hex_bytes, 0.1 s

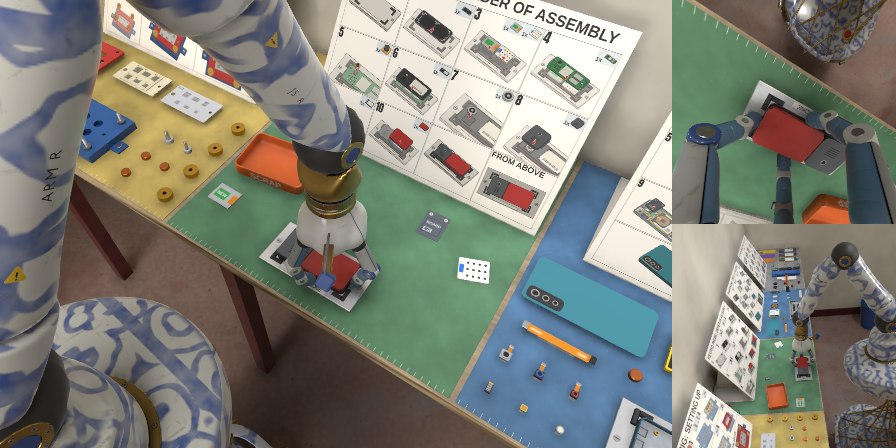R -12 622 381, 0 100 1, -83 0 56, 57, tips 0 -37 147, 32 18 147, -30 17 148. Base. Camera 647, -1 81 59, 100 1 0

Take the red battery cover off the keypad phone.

800800800800800800B9B8008B67C37237837A18E27857A3800800800
